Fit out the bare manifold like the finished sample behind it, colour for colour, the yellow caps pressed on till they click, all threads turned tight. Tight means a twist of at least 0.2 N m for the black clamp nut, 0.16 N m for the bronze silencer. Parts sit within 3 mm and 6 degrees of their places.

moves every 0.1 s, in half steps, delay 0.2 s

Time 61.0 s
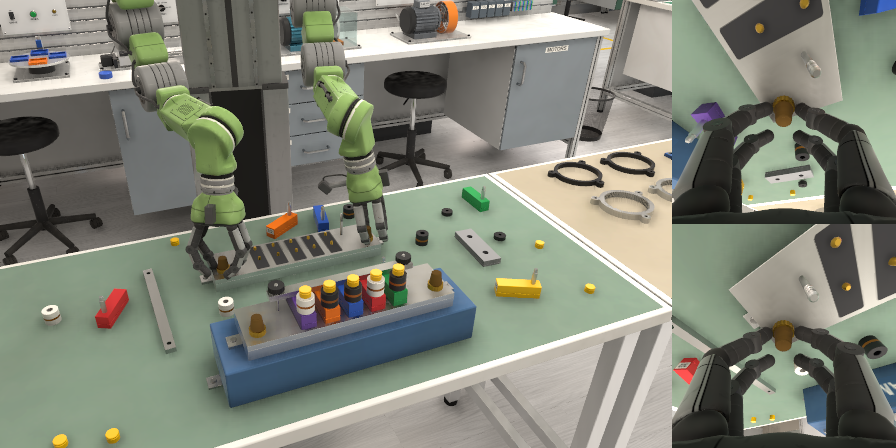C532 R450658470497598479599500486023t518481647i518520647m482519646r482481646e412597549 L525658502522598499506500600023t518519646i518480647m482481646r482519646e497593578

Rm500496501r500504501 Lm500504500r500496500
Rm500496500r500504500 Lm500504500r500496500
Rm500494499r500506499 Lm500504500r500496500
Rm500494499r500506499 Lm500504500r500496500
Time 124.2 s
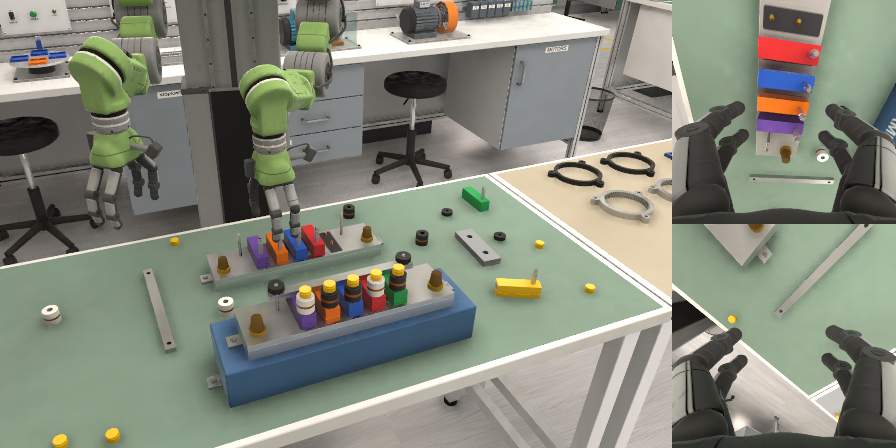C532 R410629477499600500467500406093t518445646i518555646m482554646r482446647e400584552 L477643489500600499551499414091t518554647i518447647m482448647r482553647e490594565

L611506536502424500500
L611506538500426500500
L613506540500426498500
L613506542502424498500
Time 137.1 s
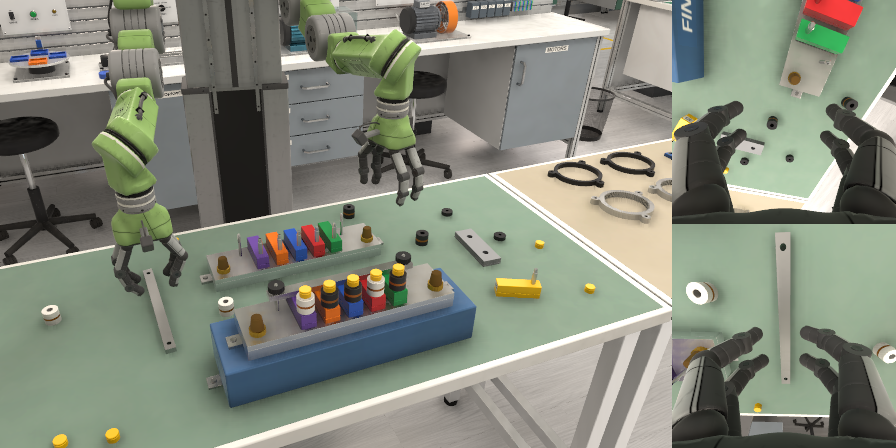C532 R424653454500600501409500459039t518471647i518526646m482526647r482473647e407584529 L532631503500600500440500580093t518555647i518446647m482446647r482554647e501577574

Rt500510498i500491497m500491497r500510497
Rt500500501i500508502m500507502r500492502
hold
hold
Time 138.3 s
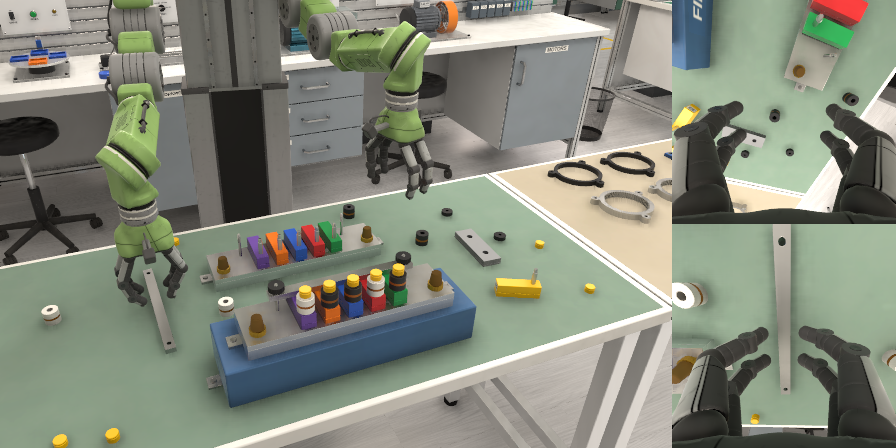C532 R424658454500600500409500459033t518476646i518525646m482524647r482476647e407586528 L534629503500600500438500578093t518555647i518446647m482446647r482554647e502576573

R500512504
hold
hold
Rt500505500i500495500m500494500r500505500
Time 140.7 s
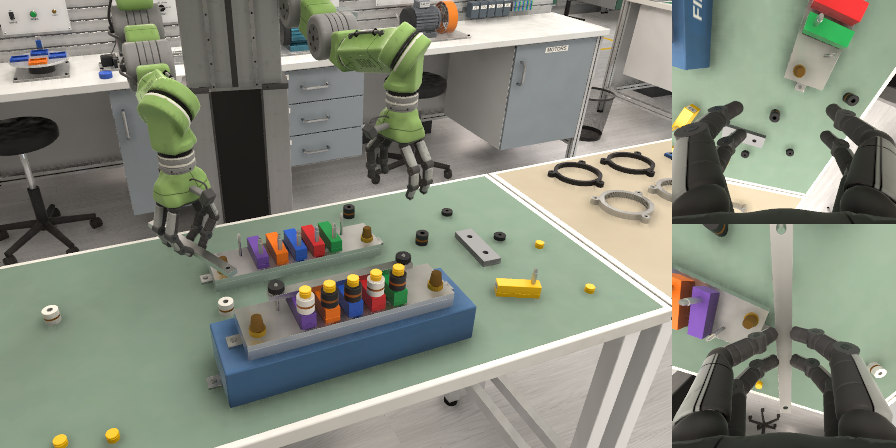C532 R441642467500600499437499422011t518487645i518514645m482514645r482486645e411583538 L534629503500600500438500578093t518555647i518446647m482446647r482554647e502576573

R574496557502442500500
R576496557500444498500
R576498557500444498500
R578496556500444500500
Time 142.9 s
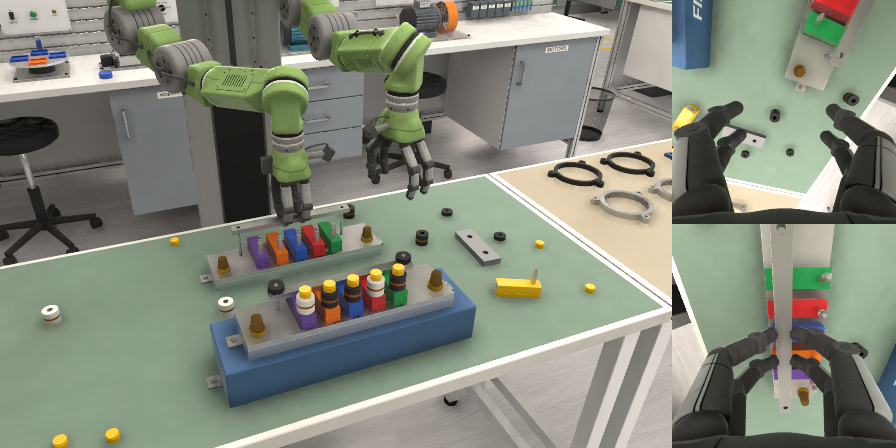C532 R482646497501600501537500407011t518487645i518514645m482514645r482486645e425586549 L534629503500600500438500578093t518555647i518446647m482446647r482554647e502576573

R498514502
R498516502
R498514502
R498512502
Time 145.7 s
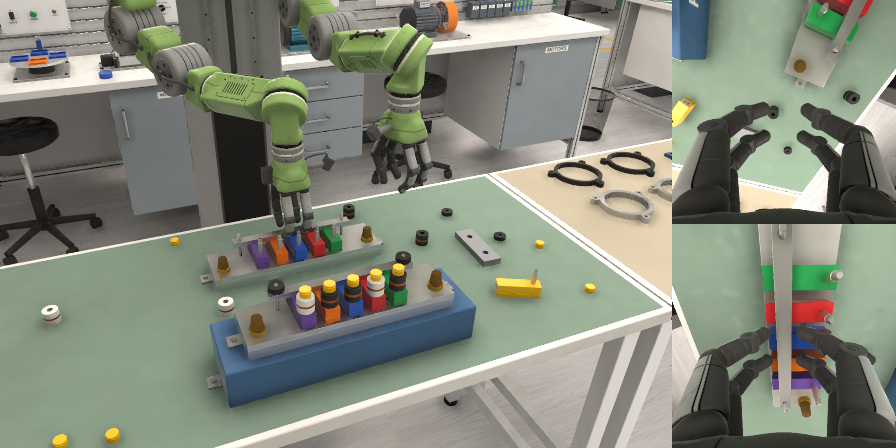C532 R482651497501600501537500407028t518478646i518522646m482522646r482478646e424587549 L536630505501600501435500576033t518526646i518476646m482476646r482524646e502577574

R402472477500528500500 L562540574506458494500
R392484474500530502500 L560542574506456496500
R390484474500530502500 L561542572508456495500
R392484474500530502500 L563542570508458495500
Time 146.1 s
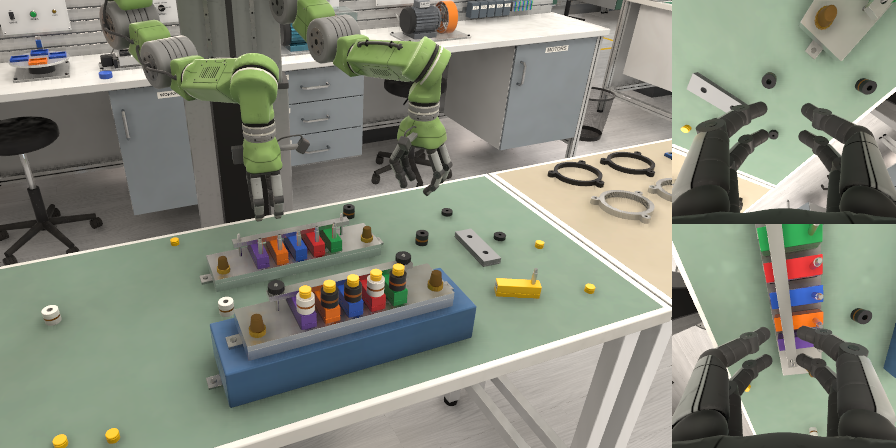C532 R468639493502600500523500403029t518478646i518523646m482522646r482477646e416584551 L550639520503600506415500553037t518527646i518473647m482474647r482526647e503580580

R392486476500530502500 L561540568508458495500
R394486476500530502500 L555538560508462495500
R394484476500530502500 L544532549506470498500
R392484476500530502500 L524526530504482498500
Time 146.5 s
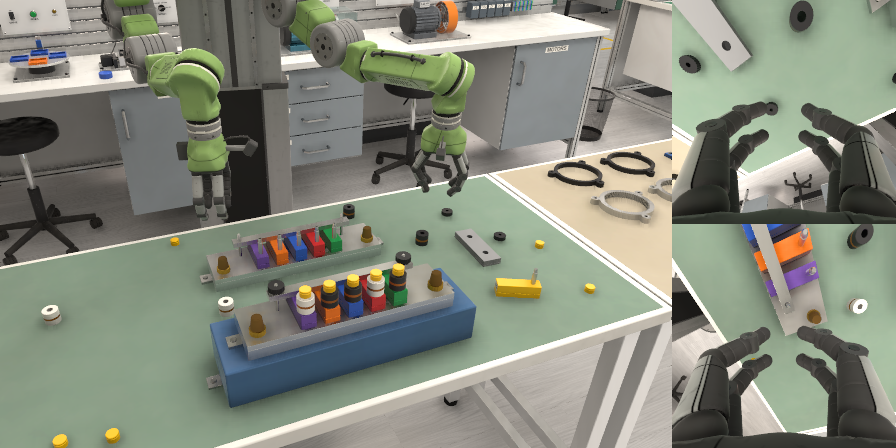C532 R444636488502600500501500400029t518478646i518523646m482522646r482477646e407583555 L563648536502599512402499522037t518527646i518473647m482474647r482526647e506582581

R392484476500530502500 L509520511
R394486476500530502500 L500512502
R398486475500528502500 L498504500
R408486479500526502500
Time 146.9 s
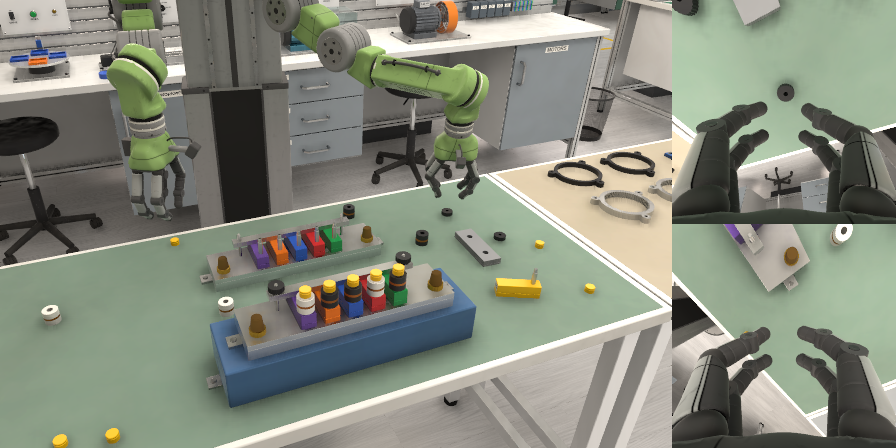C532 R421632482501600500478500402029t518478646i518523646m482522646r482477646e401581556 L570655543501599515400500507037t518527646i518473647m482474647r482526647e509584580

R424488481500522502500
R445492488498516502500
R466494495498510502500
R484496499
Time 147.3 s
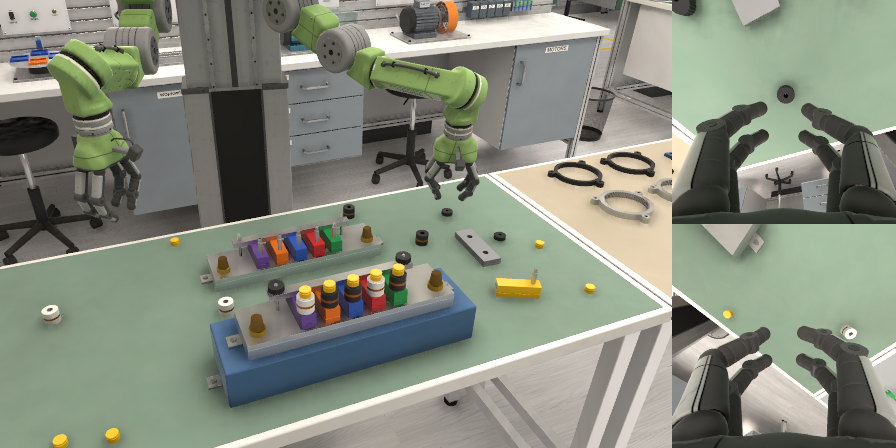C532 R402630477501600500460501408029t518478646i518523646m482522646r482477646e398579553 L569656542501599515400500508037t518527646i518473647m482474647r482526647e509585580

Re501534488 Le496548502
R500498502500500500500
hold
hold
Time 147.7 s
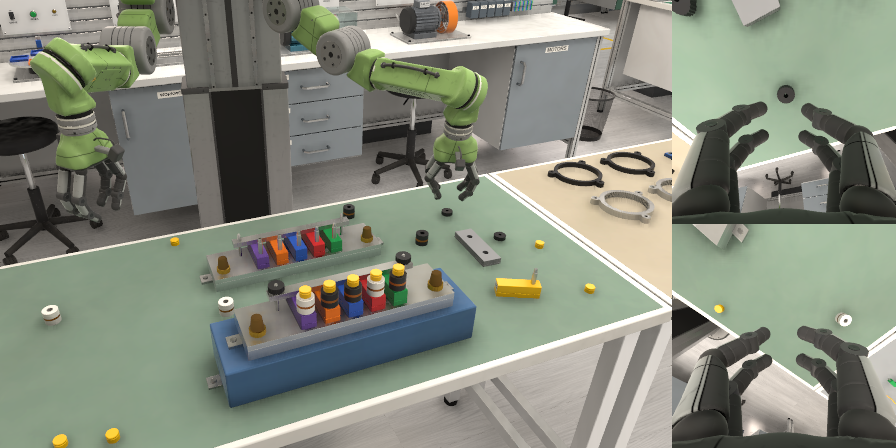C532 R397629476501600500456500410029t518478646i518523646m482522646r482477646e397579552 L570655542501599515400500508037t518527646i518473647m482474647r482526647e508589580

R498500502 L498512502
L498524504
L496536504498500500500
L496542502
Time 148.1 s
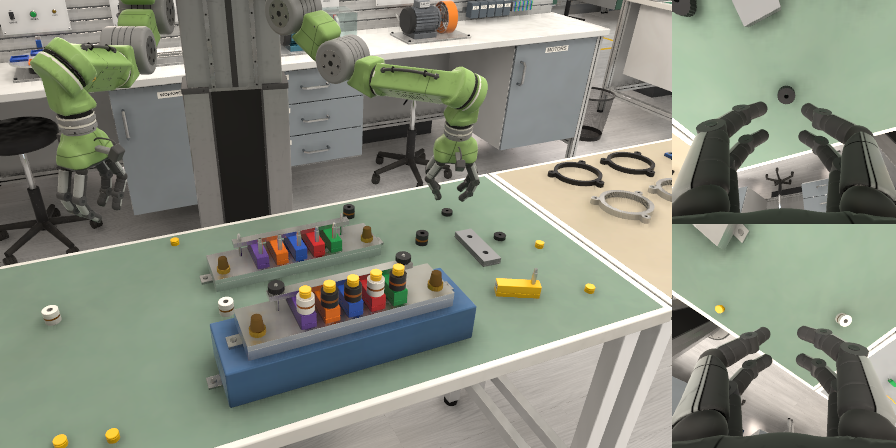C532 R397629476501600500456500410029t518478646i518523646m482522646r482477646e397579552 L569657542501599515400500508037t518527646i518473647m482474647r482526647e508591581

L498532502
L500518502
L500510502
hold
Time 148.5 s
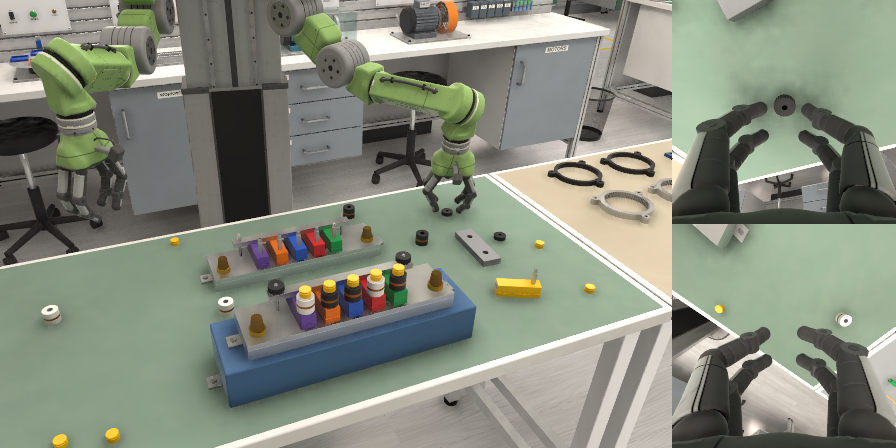C532 R397629476501600500456500410029t518478646i518523646m482522646r482477646e397579552 L569664543501599515400500508037t518527646i518473647m482474647r482526647e508594581

hold
Lt500498500i500503500m500503500r500497500
L498502500t500496500i500505500m500505500r500495500
Lr500495500
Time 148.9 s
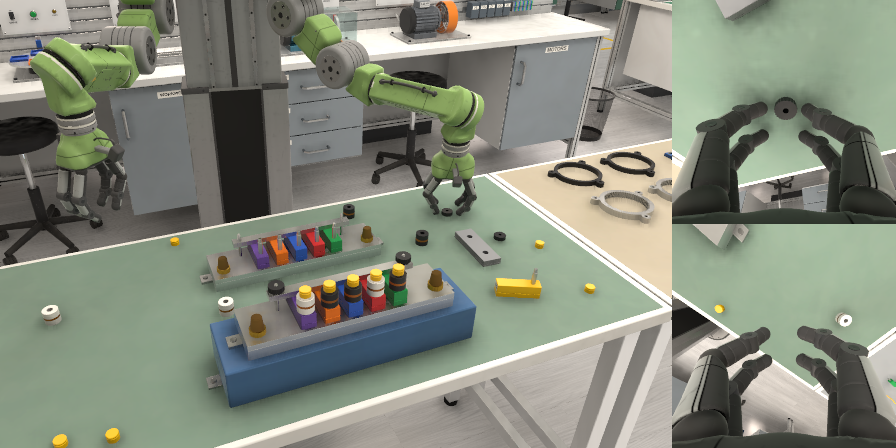C532 R397629476501600500456500410029t518478646i518523646m482522646r482477646e397579552 L569666543502599515400500508037t518527646i518474646m482474647r482526647e508594581

Lt500496500i500505500m500505500r500495500
Lt500496500i500505500m500505500r500495500
Lt500496500m500505500r500495500
Lt500496500i500504500m500505500r500495500
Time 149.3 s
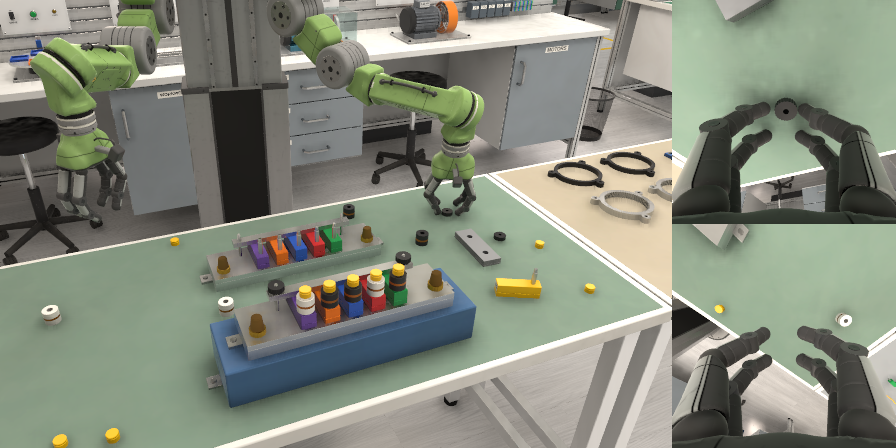C532 R397629476501600500456500410029t518478646i518523646m482522646r482477646e397579552 L569666543502599514400501508030t518523646i518477646m482479647r482521647e508594581

Lt500496500i500504500m500505500r500495500
Lt500501500i500500501m500505500r500495500
Lm500505500r500495500
Lm500505500r500495500
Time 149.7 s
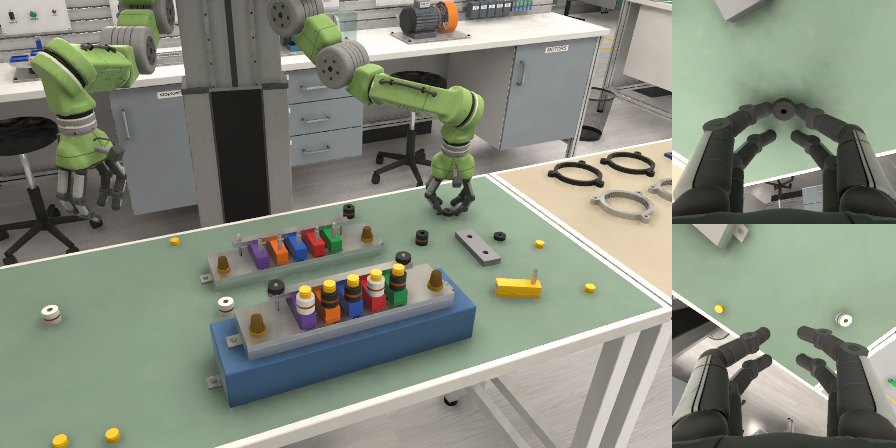C532 R397629476501600500456500410029t518478646i518523646m482522646r482477646e397579552 L569666543502599514400501508023t518519646i518480647m482484647r482516647e508594581

Lm500505500r500495500
Lm500505500r500495500
Li500499500m500505500r500495500
Li500502499m500501499r500499499
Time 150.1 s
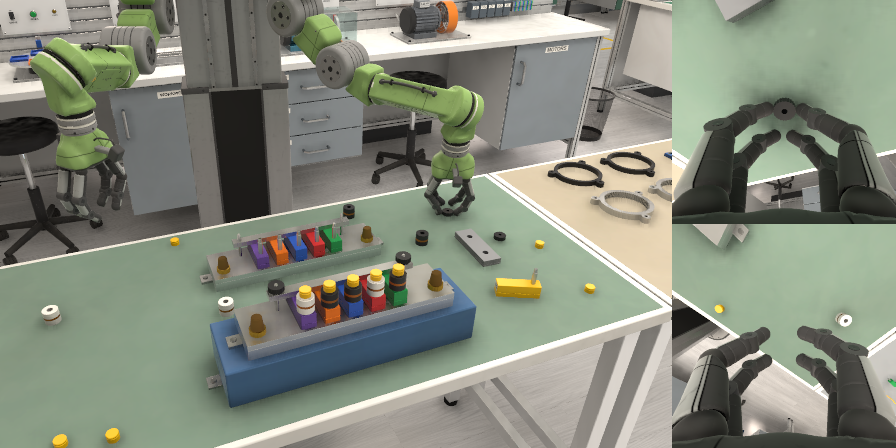C532 R397629476501600500456500410029t518478646i518523646m482522646r482477646e397579552 L569666543502599514400501508024t518520646i518480647m482490647r482510647e508594581

Lt500493498i500511496m500509495r500491495
Lt500486495i500521492m500518490r500482490
Lt500482493i500525489m500523487r500477487
L500498502i500523490
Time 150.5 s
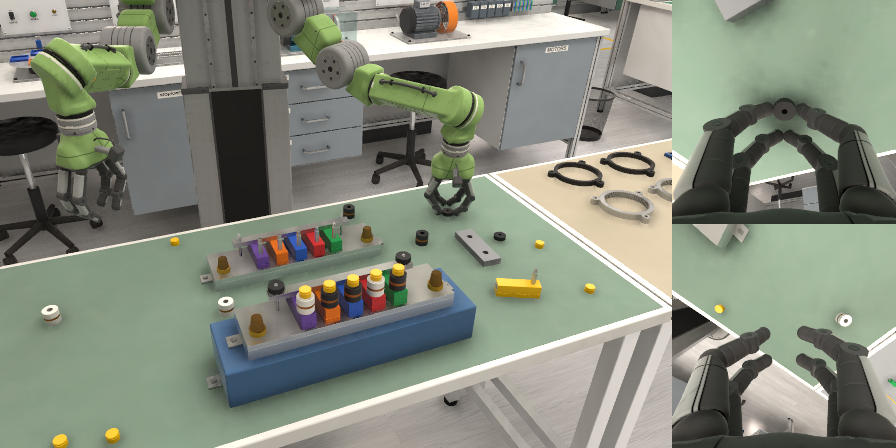C532 R397629476501600500456500410029t518478646i518523646m482522646r482477646e397579552 L569666543502599514400500508023t518520646i518482646m482493646r482507646e508594581

L500484502
L500464502t500486495i500519493m500518491r500482491
L498434500t500491497i500511496m500511495r500489495
L490412497500500502500t500493498i500509498m500508497r500491497
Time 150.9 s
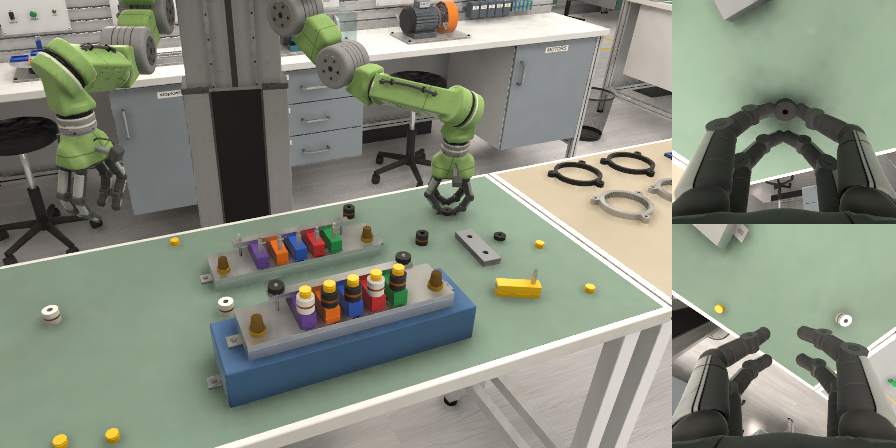C532 R397629476501600500456500410029t518478646i518523646m482522646r482477646e397579552 L569665543501599515400500508019t518519646i518484645m482495645r482505645e508594581

L468418478i500511497m500510496r500490496
L445436460t500490496i500514495m500513494r500487494
L426464445t500488496i500517493m500515492r500485492
L415486436t500487495i500519492m500517491r500482491
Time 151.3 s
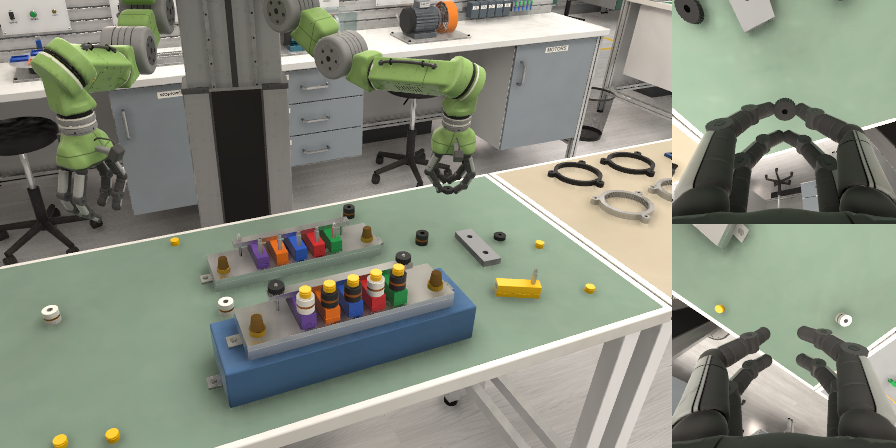C532 R397629476501600500456500410029t518478646i518523646m482522646r482477646e397579552 L566649540501599514400500508020t518519646i518482646m482494646r482506646e507588581

L411496434t500485494i500521491m500519489r500480489
L411496436t500484493i500523489m500521488r500478487
L409496440500502502500
L406496445
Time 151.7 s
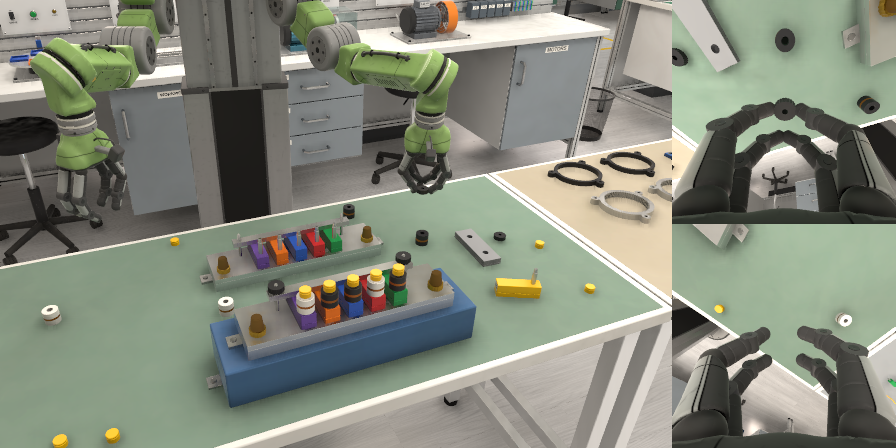C532 R397629476501600500456500410029t518478646i518523646m482522646r482477646e397579552 L549644527501599515400500508019t518518646i518483646m482495645r482505646e503583580

L404496451i500523490r500479488
L400496453
L399496459
L397494463
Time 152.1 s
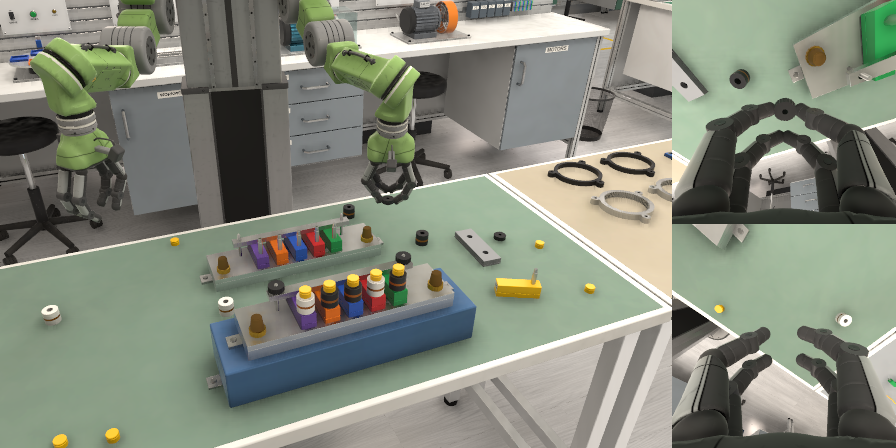C532 R397629476501600500456500410029t518478646i518523646m482522646r482477646e397579552 L529643515501599516400500509019t518518646i518483646m482495645r482505645e500581577

L397496467498502500500
L397496469
L395496470
L395494468
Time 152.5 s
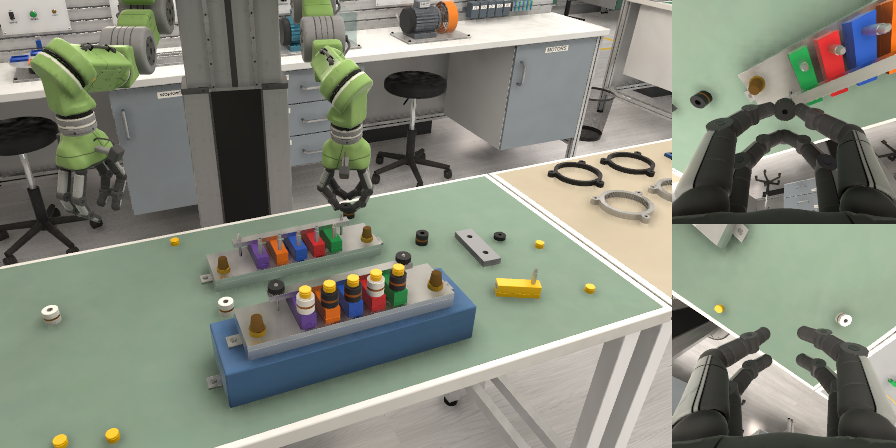C532 R397629476501600500456500410029t518478646i518523646m482522646r482477646e397579552 L507643507502599515400501510019t518518646i518483646m482495645r482505645e496578574

L397496467
L397496469
L397494469
L400494471498502502500
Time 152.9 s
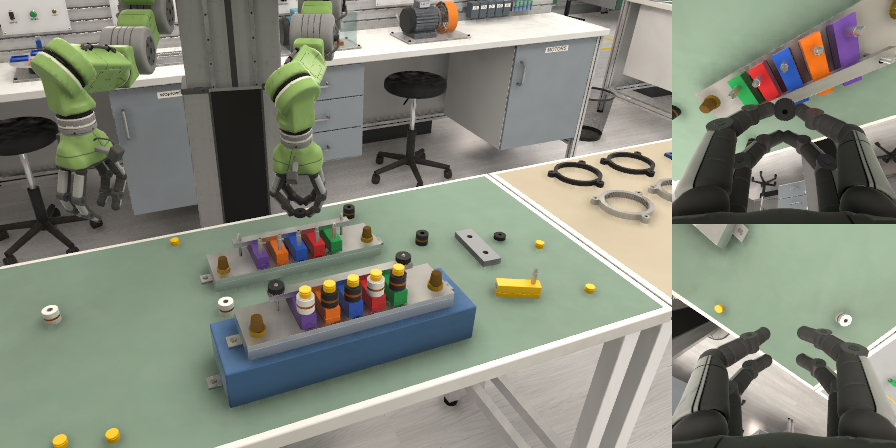C532 R397629476501600500456500410029t518478646i518523646m482522646r482477646e397579552 L485642499502599515400501510019t518518646i518483646m482495645r482505645e491575567

L412496474
L426500479
L457508487
L486514497500500502500
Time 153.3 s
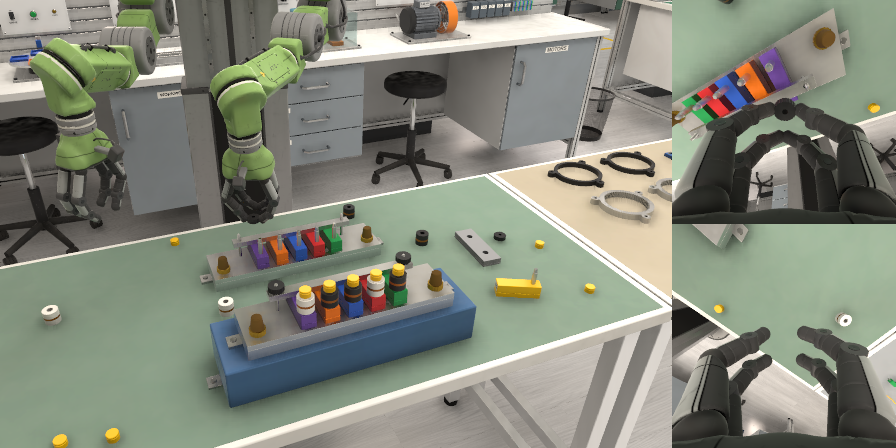C532 R397629476501600500456500410029t518478646i518523646m482522646r482477646e397579553 L463641493503599515401501511019t518518646i518483646m482495645r482505645e484573557

R502498502 L500512502t500486494i500519492m500518490r500482490
Lt500492497i500512496m500511495r500489495
L502500502t500493498i500509497m500509496r500491496
hold
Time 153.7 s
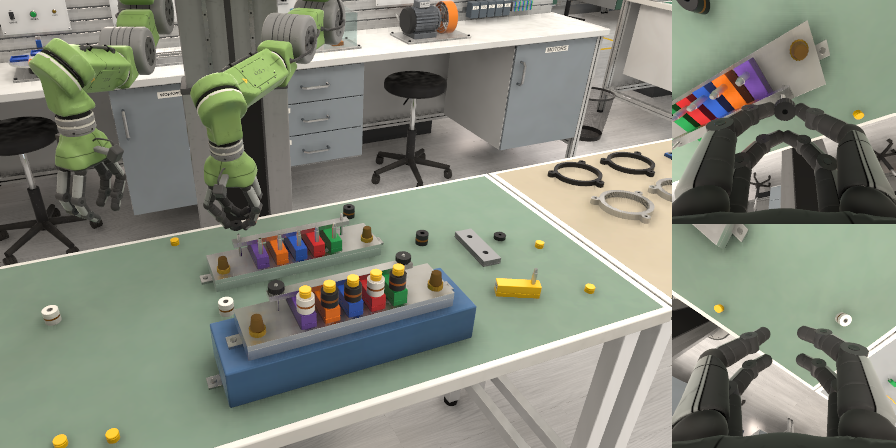C532 R397629476501600500456500410029t518478646i518523646m482522646r482477646e397579552 L457644491502599516401500511019t518518646i518483646m482495645r482505645e481573554

Lr500491496
hold
hold
L504500502
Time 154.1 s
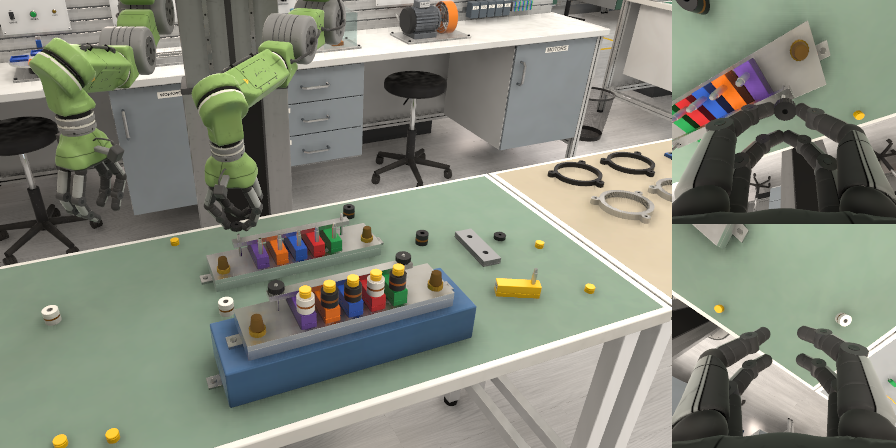C532 R397629476501600500456500410029t518478646i518523646m482522646r482477646e397579552 L457644491502599515401500511020t518519646i518483646m482494646r482506646e481573554

L504504500498500500500
L504506500
L502506502
L500508504
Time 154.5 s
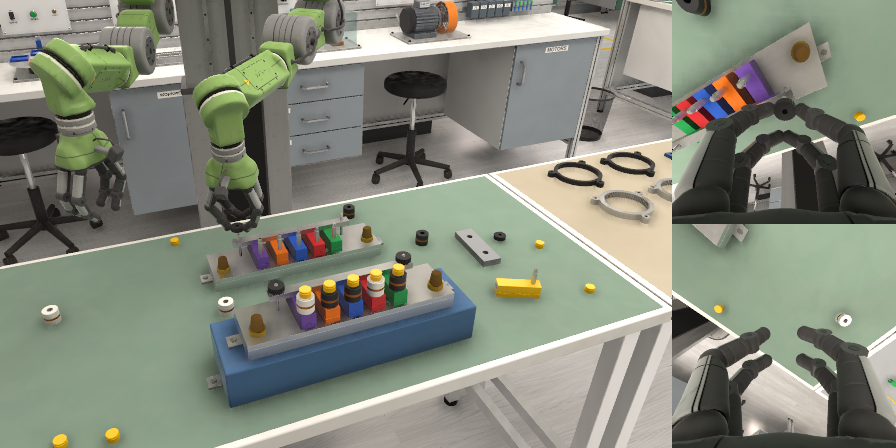C532 R397629476501600500456500410029t518478646i518523646m482522646r482477646e397579552 L457645491502599514401500511020t518519646i518483646m482494646r482506646e481574554

L500508504
L502510502
L502512502
L500512502
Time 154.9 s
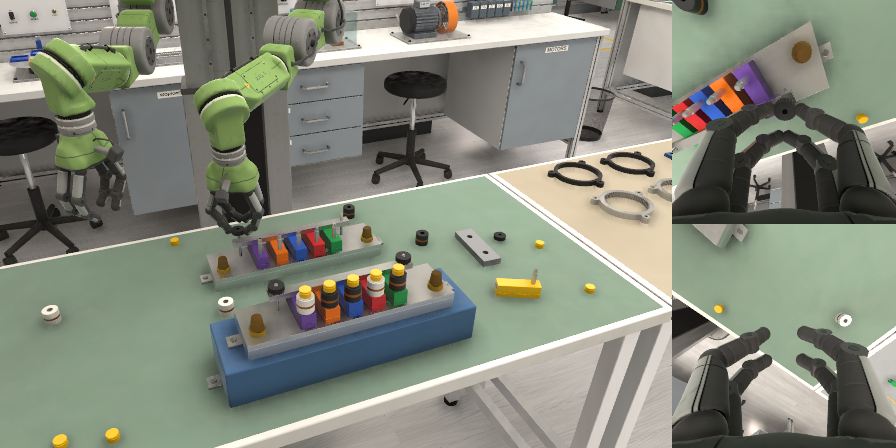C532 R397629476501600500456500410029t518478646i518523646m482522646r482477646e397579552 L458646491502599515401500511020t518519646i518483646m482494646r482506646e481574554

L500508502
hold
L500500502t500492497i500512496m500510495r500490495
Li500510497m500509496r500491496
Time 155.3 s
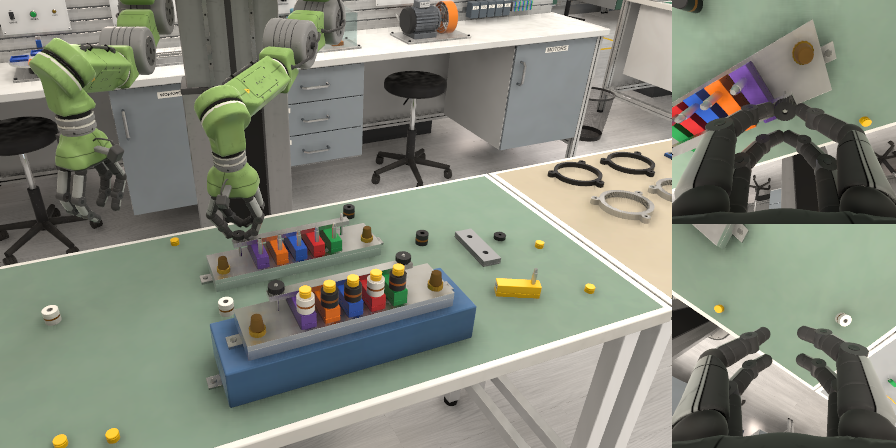C532 R397629476501600500456500410029t518478646i518523646m482522646r482477646e397579552 L458649491502599515401500511020t518519646i518483646m482494646r482506646e481575554

hold
Lt500493498
Li500511496
L502500500500504502500
L504500500500520500500
L506500500500540500500t500492497i500512496m500510495r500490495
L508500499500564500500t500490496i500514495m500513494r500487494
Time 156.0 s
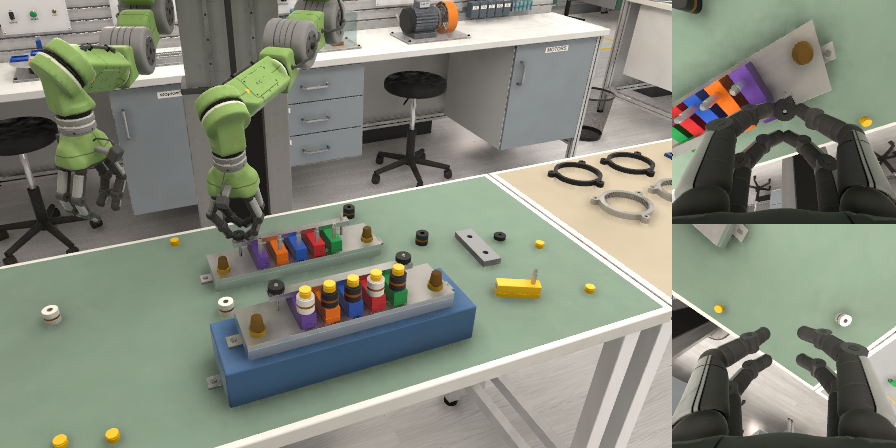C532 R397629476501600500456500410029t518478646i518523646m482522646r482477646e397579552 L458649491502599514401500511020t518519646i518482646m482494646r482506646e481576554

L510500497500582500500t500488495i500516493m500515492r500485492
L510500493498596500500t501487495i500519493m500517491r500483491
L509500491498604500500t501485494i500521491m500520489r500480489
L507498489500608498500t500484493i500523490m500522488r500478488
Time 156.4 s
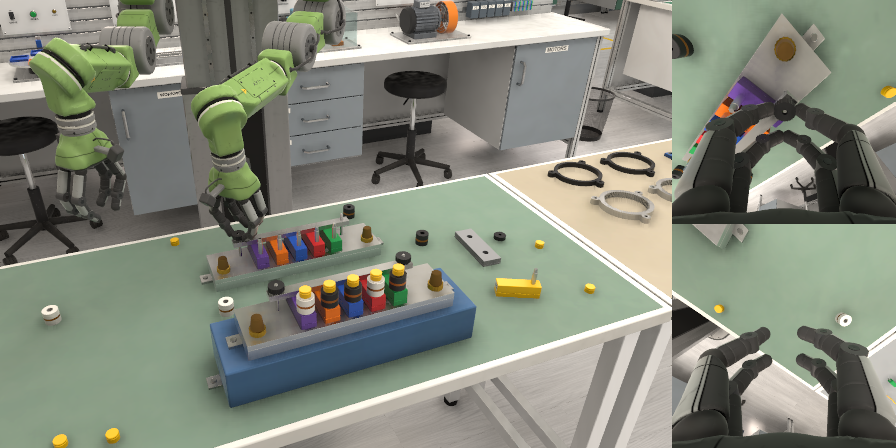C532 R397629476501600500456500410029t518478646i518523646m482522646r482477646e397579552 L459649490506599513411500546020t518518646i518483646m482494646r482505646e481578554

L503498490500608498500
L501498488500608500500m500521488
L499500488498608500500
L495498490498608500500
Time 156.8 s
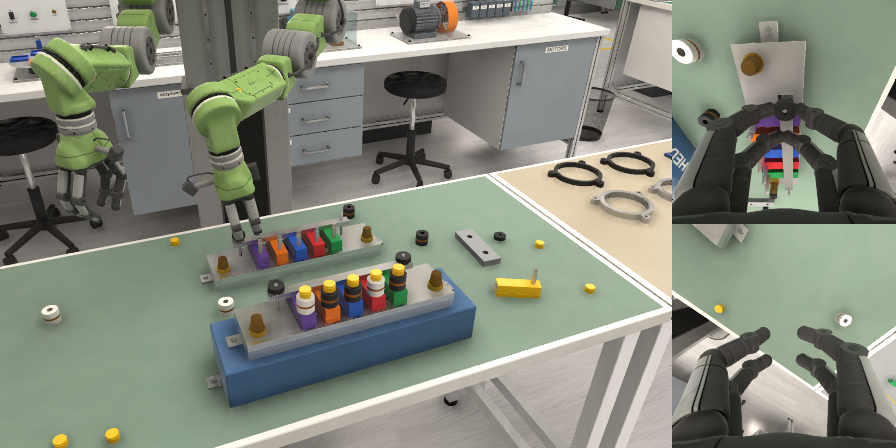C532 R397629476501600500456500410029t518478646i518523646m482522646r482477646e397579552 L461649488514599503479500598019t518518646i518483646m482495645r482505645e480582557

L493498490500610500500
L491500493500610500500
L490498495498608500500
L490498497498608500500
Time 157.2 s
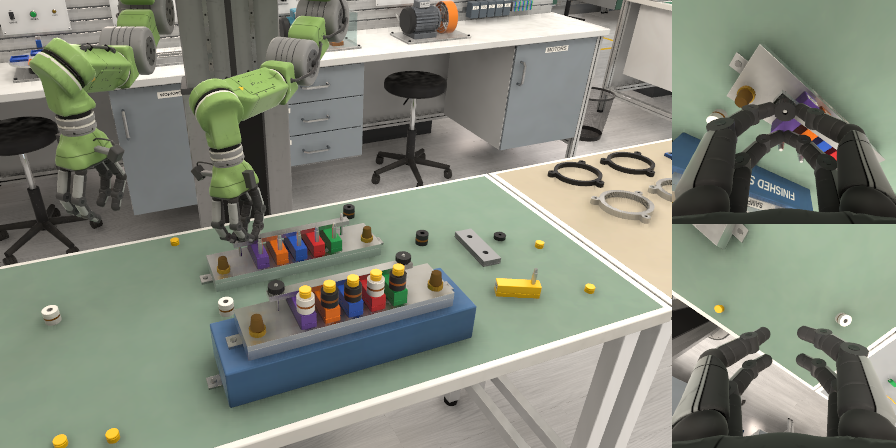C532 R397629476501600500456500410029t518478646i518523646m482522646r482477646e397579552 L460649485513599492549501587019t518518646i518483646m482495645r482505645e482587561

L488498499500610498500
L488498501500610498500
L488498505500608500500
L488498507500608500500
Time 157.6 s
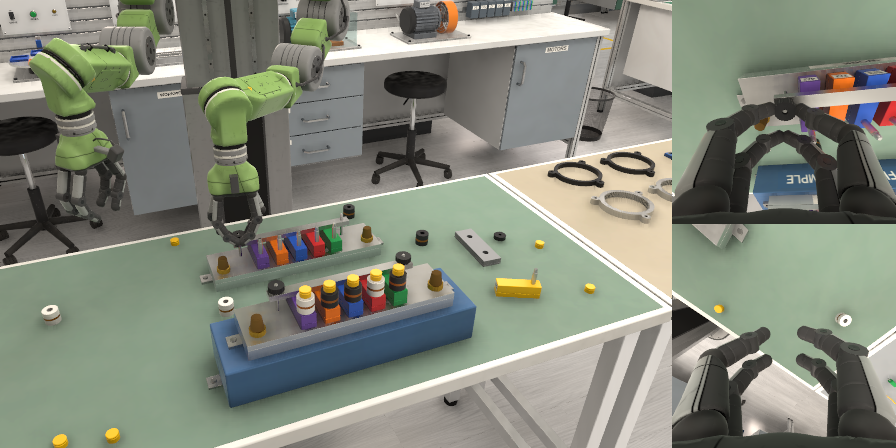C532 R397629476501600500456500410029t518478646i518523646m482522646r482477646e397579552 L457649483502599485599500514019t518518646i518483646m482495645r482505645e484591564

L491498509498608500500
L493498511498608500500
L495498512500610498500
L497498514500608498500
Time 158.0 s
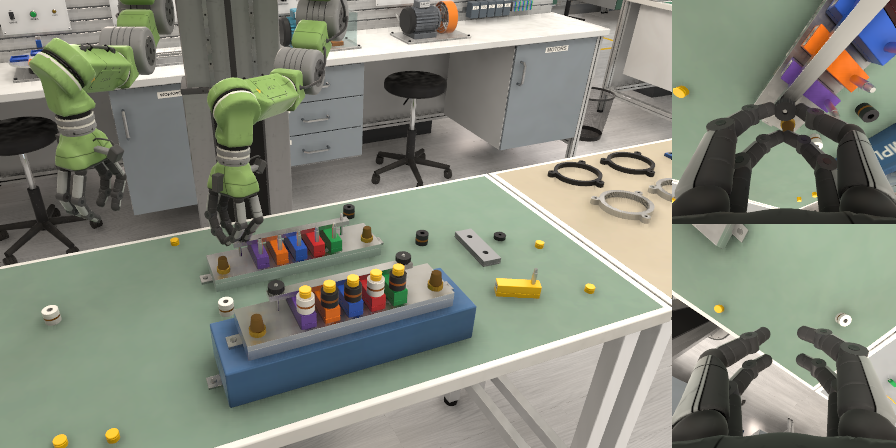C532 R397629476501600500456500410029t518478646i518523646m482522646r482477646e397579552 L455649484491599487584500446019t518518646i518483646m482495645r482505645e485593564

L499498514500608500500
L501498514500608500500
L505498514498604500500
L505498512498588500500
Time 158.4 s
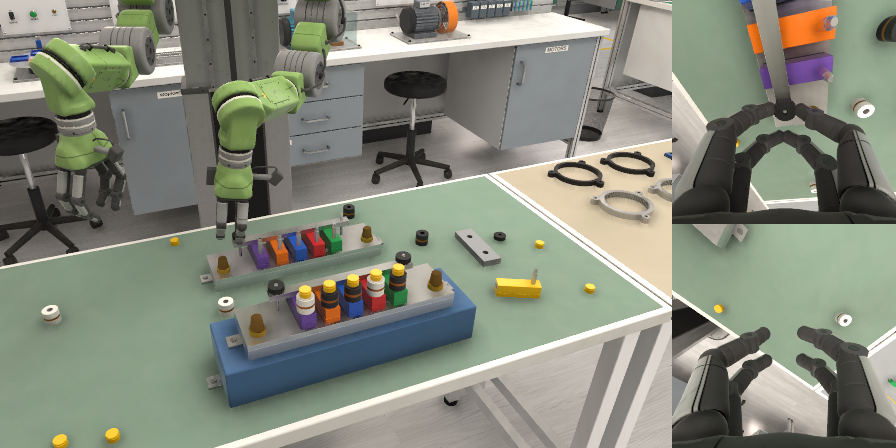C532 R397629476501600500456500410029t518478646i518523646m482522646r482477646e397579552 L453649486485599497517500402019t518518646i518483646m482495645r482505645e485594561

L505498510500570498500
L504498506500556498500
L504498506500542500500t500486494i500521491m500519489r500481489
L504498504500522500500t500484494i500523490m500521488r500479488
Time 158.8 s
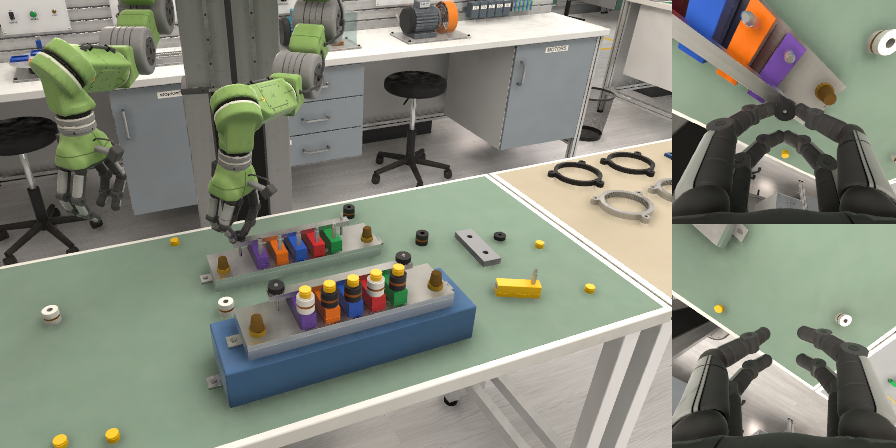C532 R397629476501600500456500410029t518478646i518523646m482522646r482477646e397579552 L454649489487599508444500417019t518518646i518483646m482495645r482505645e484593558

L502498502t500486495i500519492m500518491r500482490
Lt500492497i500512496m500511495r500489495
L500498502498500500500t500490496i500515494m500513493r500487493
Lt500493498i500510497m500509496r500491496e498528494
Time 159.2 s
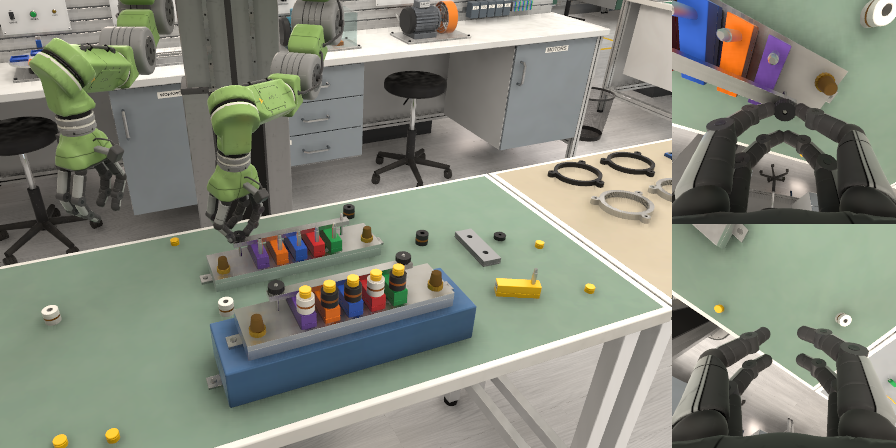C532 R397629476501600500456500410029t518478646i518523646m482522646r482477646e397579552 L454649490489599511429500430019t518518646i518483646m482495645r482505645e483593557

Le497526492
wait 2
Lt500495498i500508497m500507497r500493497
Lt500498499i500503499m500502499r500498499
Lt500501500i500499500m500499500r500501500
Lt500501500i500499500m500499500r500501500
Lt500502500i500498500m500498500r500502500
Lt500503500i500498500m500498500r500502500
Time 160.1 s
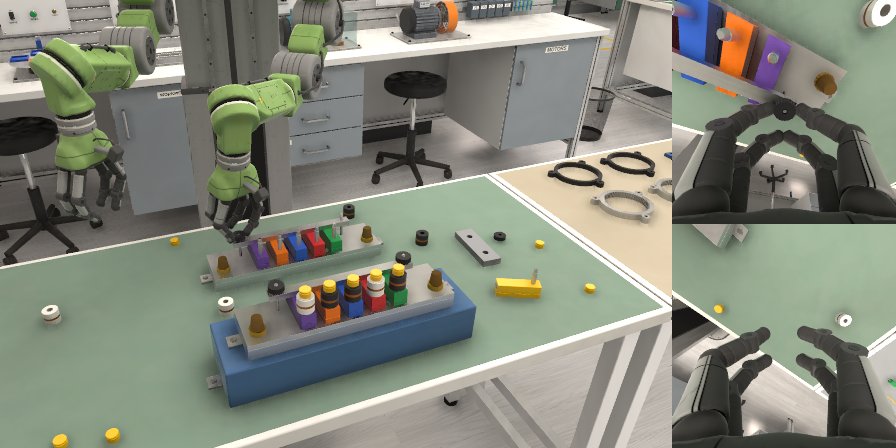C532 R397629476501600500456500410029t518478646i518523646m482522646r482477646e397579552 L454649490489599510429499430023t518520646i518481647m482493646r482507646e483593557

Lt500506500i500495500m500493500r500507500
Lt500509500i500492500m500483500r500517500
Lt500506500i500494500m500484501r500517501
Lt500501500i500497500m500487501
Lr500506500
